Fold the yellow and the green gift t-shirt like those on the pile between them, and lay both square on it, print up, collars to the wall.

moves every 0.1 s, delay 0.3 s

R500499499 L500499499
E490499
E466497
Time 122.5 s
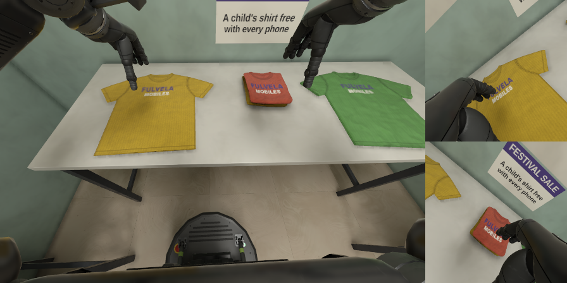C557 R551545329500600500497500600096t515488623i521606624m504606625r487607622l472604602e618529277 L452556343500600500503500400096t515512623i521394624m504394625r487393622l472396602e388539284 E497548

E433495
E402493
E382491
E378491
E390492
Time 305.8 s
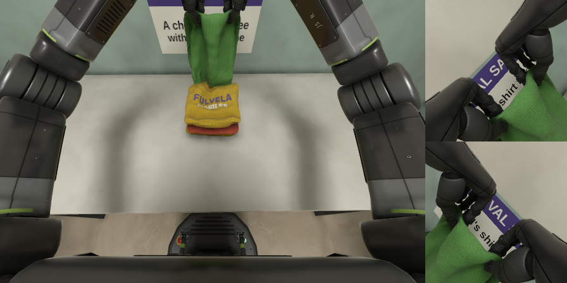C559 R515543383488591539462459583002t518536625i523554627m507553627r487547621l472549609e584550303 L492543384514591539459541418003t517467625i522448626m505449625r488454620l473451609e418546305 E500550

R500510487500500501500 L499510486499500499500
R500511487499500501500 L500510487499499499500
R501510487 L500510487
R501510487 L500510487
R500510487499500500500 L499510487499500500500
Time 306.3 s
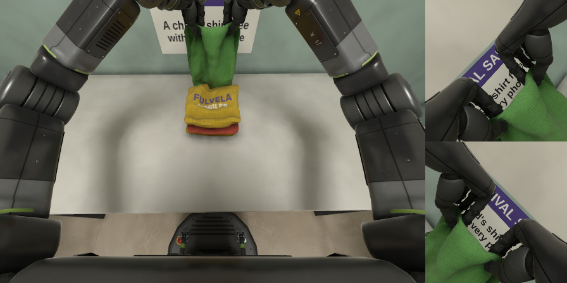C559 R515549378487591539463459584002t518536625i523554627m507553627r487547621l472549609e588555301 L492549378514591538460541418003t517467625i522448626m505449625r488454620l473451609e414551304 E500550

R500510487 L499510487
R500510487499501501500 L500510487499500499500
R500510486 L500510487
R500509487 L499510487
R500510487 L499510487499499500500
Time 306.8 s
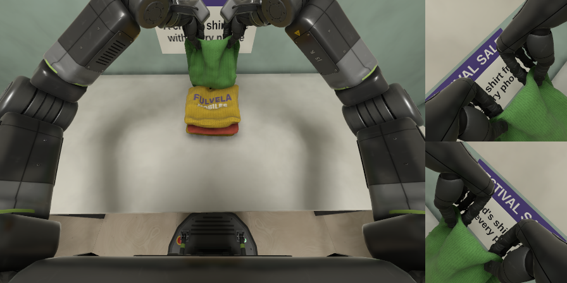C559 R515554371487592537464461584002t518536625i523554627m507553627r487547621l472549609e591559299 L492554372515592537461540417003t517467625i522448626m505449625r488454620l473451609e410555302 E500550

R500510487499500500500 L500510487
R500510487e503511496 L500510487
R500510487499500501500 L500510487499500499500
R500510487 L499510487
R501510487499501500500 L500510487
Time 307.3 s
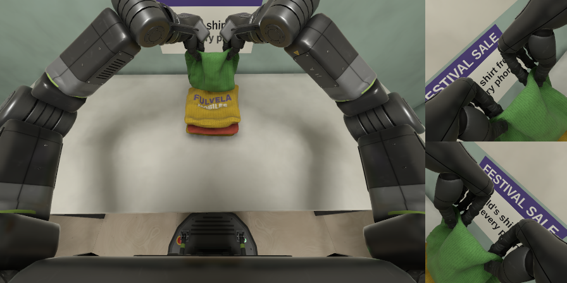C559 R515561365486592536465461585002t518536625i523554627m507553627r487547621l472549609e594563297 L492561365515592536462539416003t517467625i522448626m505449625r488454620l473451609e408559301 E500550

R500510487499501500500 L500509487499499500500
R500509488499501501500 L500510488
R500509488 L499509488499499499500e494504496
R500508488499501501500 L499509488
R500509488 L500508488499499499500
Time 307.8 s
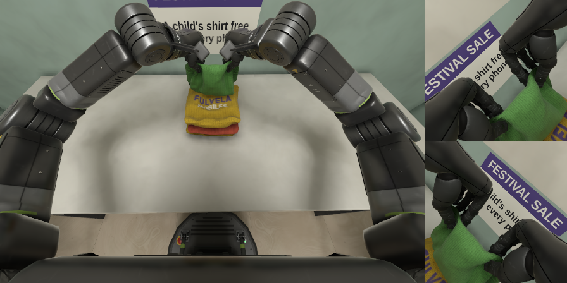C559 R515566359486592535466462586002t518536625i523554627m507553627r487547621l472549609e596567295 L492566360516592535463538415003t517467625i522448626m505449625r488454620l473451609e405562299 E500550

R500508488499501501500 L500509488
R500508488 L500508488499499499500
R500509488499501501500 L499509488
R500509488 L500508488499499499500
R500509488499501501500 L500509488
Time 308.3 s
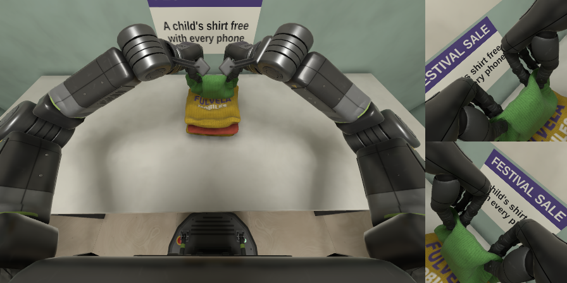C559 R514572353484593534468462587002t518536625i523554627m507553627r487547621l472549609e598570293 L491572353517593534465538414003t517467625i522448626m505449625r488454620l473451609e403565297 E500550

R500509488 L500508488499499499500
R500508488499501501500 L499509488
R500508488 L499508488499499499500
R500508488498501501500 L500509488
R500508488 L500509488499499499500
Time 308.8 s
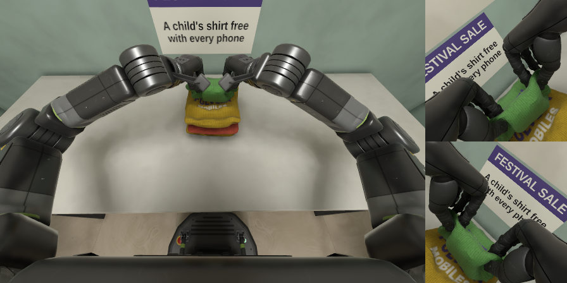C559 R514577347484593533470463588002t518536625i523554627m507553627r487547621l472549609e600574291 L491577348518593533467537413003t517467625i522448626m505449625r488454620l473451609e401569295 E500550

R500508488499501501500 L500508488
R500509488 L500508488499499500500
R500509488499501501500 L500509488499499499500
R500509488 L500509488499499499500
R500509488499501501500 L500509488e496503496
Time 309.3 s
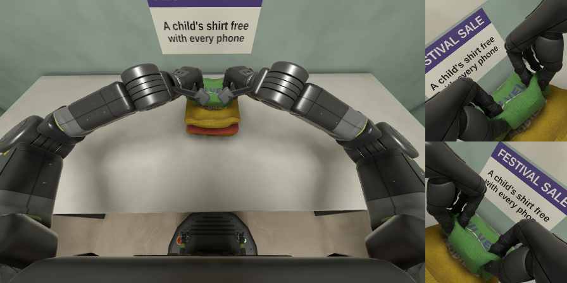C559 R514581342483593532472464589002t518536625i523554627m507552627r487547621l472549609e601577288 L491581343519593532469536412003t517467625i522448626m505449625r488454620l473451609e400572293 E500550

R500508488 L500509488499499499500
R500508489499501501500 L499507489499499499500
R500505492 L499505492
L500501497
hold
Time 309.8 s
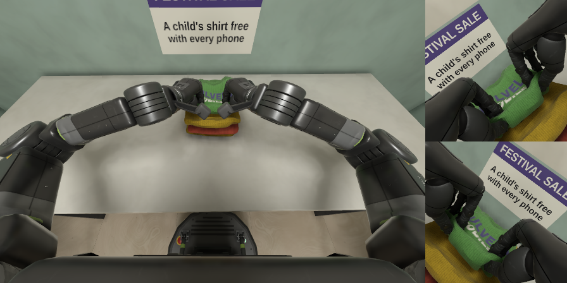C558 R514586336482593531474465590002t518536625i523554626m507552627r487547621l472549609e602580286 L491587337520593530471535411003t517467625i522448626m505449625r488454620l473451609e399575291 E500550

hold
hold
hold
hold
hold
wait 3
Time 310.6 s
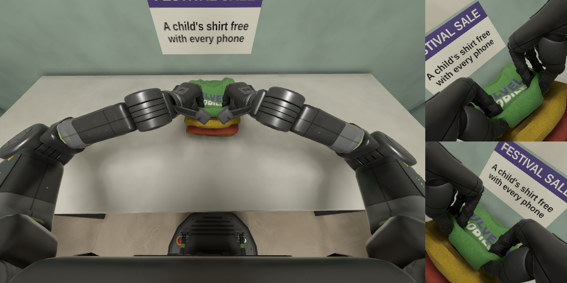C558 R514587335481593530475466590002t518536625i523554626m507552627r487547621l472549609e602580286 L491588336520593530471535411003t517467625i522448626m505449625r488454620l473451609e399575291 E500550

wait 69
R500500499502499499500 L500500498502501500500
R500501498504499499500 L500500497504501501500
R500502497505499499500 L500501497505501501500
R500501497506499499500 L500500498505502501500
R500501498505498499500 L500501497505502501500
R499501498505498499500 L500501497505502501500
hold
L499499499
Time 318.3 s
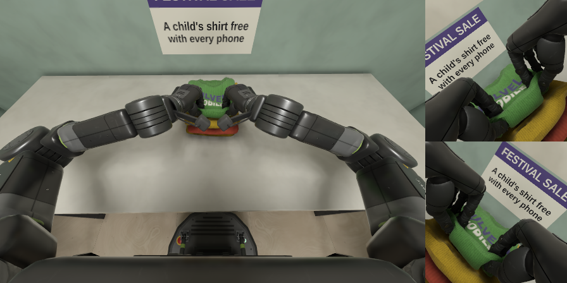C558 R514588335483591538472459587002t518536625i523554627m507553627r487547621l472549609e603582284 L491588335519591537468541415003t517467625i522448626m505449625r488454620l473451609e397577290 E500550

hold
hold
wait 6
R500499499501500501500t501536482i497479490r500501500 Lt503464484i497522490m500509496r500501500l499500500
R501499499t500524490i498489495m497494496r500507501l499506501 Lt501476491i498510496m499501498r499494501l498494501
R501499498t498502497i499506498m497508498r499515501l498515501 Lt499496498i499494500m499489500r499483502l498483501
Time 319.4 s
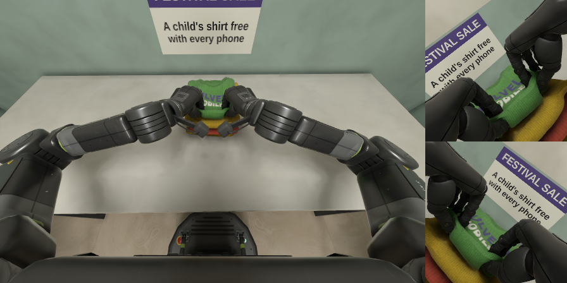C558 R514589335483590540471457585002t518536625i523554627m507553627r487547621l472549609e604582284 L491589335519590539467543416003t517467625i522448626m505449625r488454620l473451609e397577289 E500550

R501499497t498488499i500515499m498515499r500518501l500521500 L500499497t498510500i500484500m499481500r499479502l499480501
R501499496t498484500i499516499m499513499r500518500l501517499 L500499496t499514500i500483499m500483500r500486500l501483499
R501499496500499500500t498484500i500513499m499513499r501511499 L499499496500501500500t499514500i500483498r501491499
R500499495499499500500t499494500i500505500m499506500l501505499 L499499495t500505500i500494499m500497500r501494499l501496499
R500499495i500500501m500503500 L500499494r500495500
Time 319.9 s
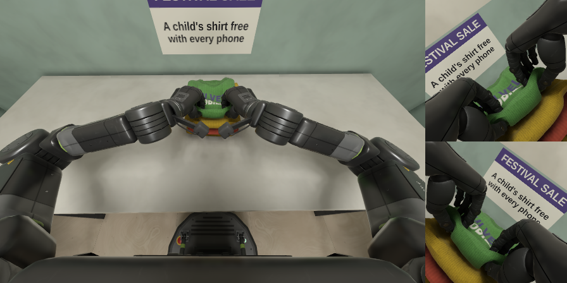C558 R514589334482590540471456585023t516528624i521567625m504565626r487566622l472569610e604583283 L491589335519590539467543416025t515473624i521434626m504432625r487435622l471431610e397577289 E500550

R500498495499499499500t500502500l500501500 L500498494499501500500i500502500
R500497495i500499500 L500498495t500499500l500499500
R500497494499499500500 L499498495499501500500i500501500
R500498493 L499498494499500500500
R501498493499500500500 L500497493498500501500
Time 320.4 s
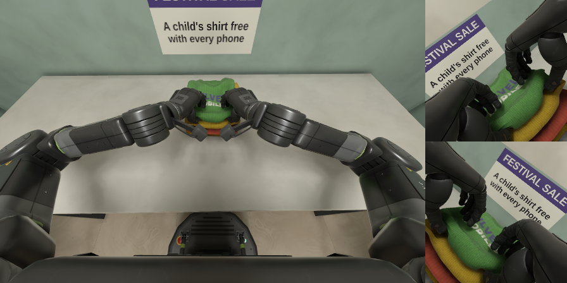C558 R514588332482590539469458585034t515523624i521571626m504571625r488571621l472574609e605582283 L491588332520590538466543416034t515478624i521428625m504429625r487428621l472427609e396577288 E500550

R501497493498499499500 L500496493
R500496493498499499500e499500501 L500496493498501500500
R500495492498499500500e498500502 L499496492498501500500
R500494492498499500500e499498502 L499494492498501500500
R501493493497500500500 L500493492498501500500
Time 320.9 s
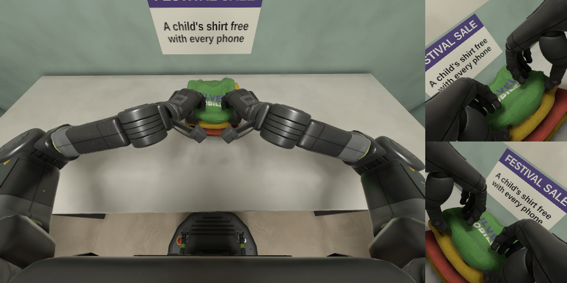C558 R514587328482592536468460586033t515523624i521571625m504571625r488571621l472573609e605581283 L490587329520592534465540415034t515478624i521429625m504429625r487428621l472426609e396576289 E500550

R500491493496500500500 L500491493497501500500
R500490492496499500500 L500490493495501500500
R500487493496499500500 L499487494495501501500
R502485495495499500500 L498485494495501501500
R511485498496497499500 L489485497496502501500
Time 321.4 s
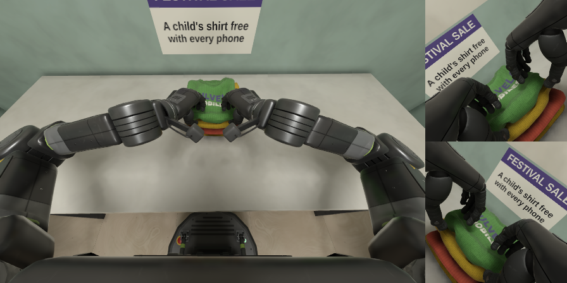C558 R514584325481593531467465588033t515523624i521571625m504571625r488571621l472573609e604579285 L490584326520593530463535414034t515478624i521429625m504429625r487428621l472426609e396573290 E500550

R521486501497496499500 L480486500498504500500e477485485
R527487502498495499500 L474487501499505500500
R527487502498495500500 L473487500499505501500
R527487502498495500500 L474487501498505501500
R527487503498495500500 L474487501498505501500
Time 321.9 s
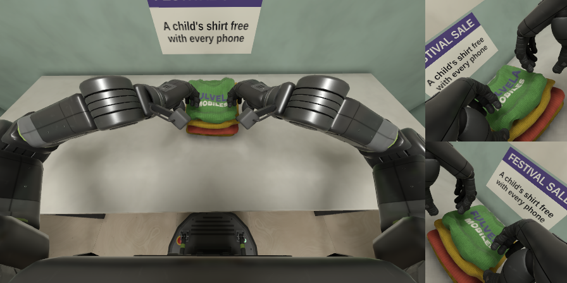C559 R521577324481595524462471588033t515523624i521571625m504571625r488571621l472573609e611573282 L483577325520595523459530414033t515478624i521429625m504429625r487428621l472426609e389567286 E500550

R527487503498495499500 L474488501498505501500
R527487502498494499500 L473487501498505501500
R527487502499494500500 L474487501498505501500
R527488502499495500500 L474487501499505501500
R527488503498495499500 L474487501499506500500
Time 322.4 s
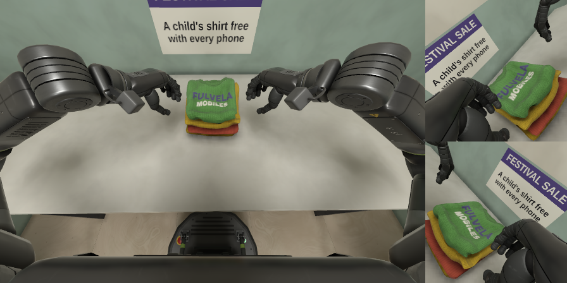C558 R535571325480596518454474585033t515523624i521571625m504571625r488571621l472573609e622566270 L469571326520596518450526417033t515478624i521429625m504429625r487428621l472426609e377561274 E500550

R525488503498495499500 L475488500498505500500
R516491501 L484493500
L494496500500501500500
L500499499
hold
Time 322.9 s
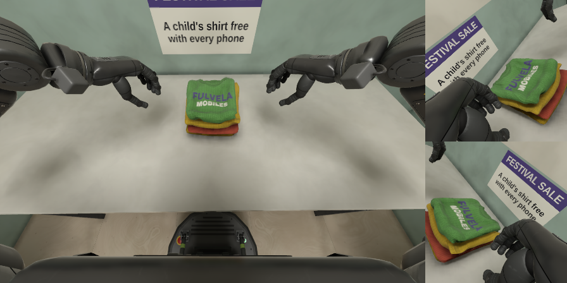C558 R548566327479597514447476581033t515523624i521571625m504571625r488571621l472573609e628562262 L457566327521597514444524421033t515478624i521429625m504429625r487428621l472426609e371557265 E500550

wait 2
R502496498499501500500t500496500i500503500m500503500r500504500l500504500 L497497498499499501500t500503500i500497500m500497500r500497500l500497500
R505494496499502499500t500491500i500509500m500509500r500509500l500509500 L495494496499498501500t500509500i500491500m500491500r500491500l500491500
R506492495499503499500t500486500i500514500m500514500r500513500l500514500 L493492495499497501500t500514500i500486500m500486500r500487500l500486500
R506493495499503499500t500483500i500516500m500516500r500515500l500515499 L493492495499497501500t500517500i500484500m500484500r500485500l501487500
R505493495499503499500t500482500i500517500m500517500r500517500l500514497 L493492496499497502500t500518500i500483500m500483500r500484500l501488498
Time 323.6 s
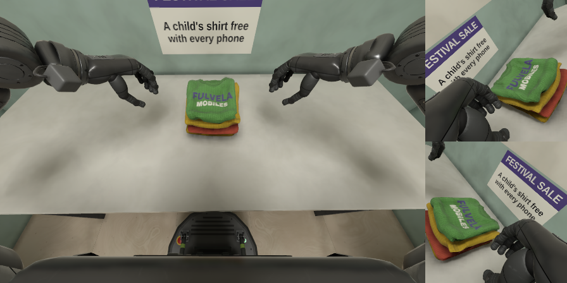C558 R548565326479597513448477582037t515521624i521573625m504573625r488574621l472576609e629562261 L457565326520597514444523420037t515479624i521427625m504427625r487427621l472425609e371557264 E500550

R506493495499502498500t500482500i500517500m500517500r500518500l500513495 L493493496499497502500t500515500i500483500m500483500r500485500l500489496
R506493495499502498500t500485499i500512499m500516500r500516500l500510495 L493493496499497501500t500516499i500488500m500484500r500483500l500489495
R506493496499503499500t500490499i500508499l500508496 L493493496499497501500
R505493495499503499500r500505500 L493493496498497501500i500496499l499493496
R506492495499503499500i500504499 L493493495498497501500
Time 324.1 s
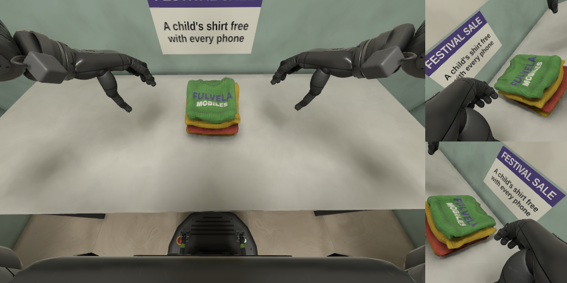C558 R552562324483598513451480585095t515492624i521602625m504602626r488602622l472600605e629559261 L452562324517598513448520417093t515507624i521398625m504399626r487400622l473402606e370555263 E500550

R506493496498503499500 L493493495499497501500
R506493496498503499500 L493493496499497502500
R506493495499502498500 L494493496499497501500
R506492495499502498500 L494493496499497501500
R505493496499503499500 L493493496499497501500
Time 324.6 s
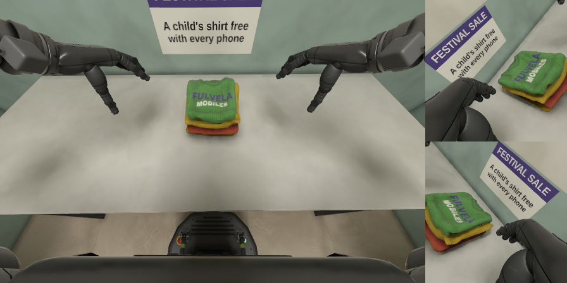C558 R555559322485598511456483588096t515488623i521606624m504606625r487607622l472604602e630557260 L449559323514598511452517414096t515512623i521395624m504394626r487393622l472398604e370553262 E500550

R505493496499503499500 L493492496499497502500
R506493495499503499500 L493493496499497501500
R506492495499502499500 L493493496498497501500
R506493495499502499500 L493493496498497501500
R505494496499503499500 L494493496499498501500
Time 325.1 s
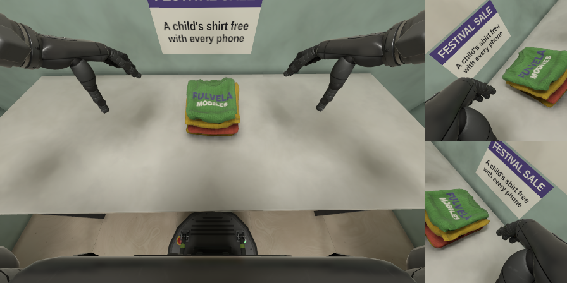C558 R558556320487599510459486590096t515488623i521606624m504606625r487607622l472604602e630555260 L445556321512599510456515411096t515512623i521395624m504394626r487393622l472398604e369551262 E500550

R503496497499502499500 L496495497500499501500
L498498498500499501500
L500499499
hold
hold
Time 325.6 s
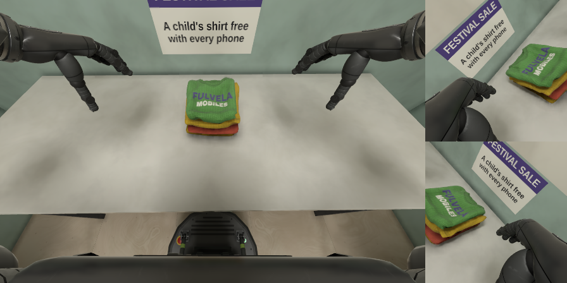C558 R560553319489599509462488592096t515488623i521606624m504606625r487607622l472604602e630554260 L442553320510599509460512409096t515512623i521395624m504394626r487393622l472398604e369550261 E500550

hold
hold
hold
hold
hold
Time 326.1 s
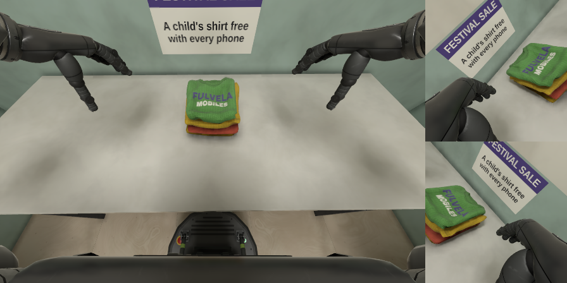C558 R560553319489599508462488592096t515488623i521606624m504606625r487607622l472604602e630554260 L443553320510599509460512409096t515512623i521395624m504394626r487393622l472398604e369550262 E500550

hold
hold
hold
hold
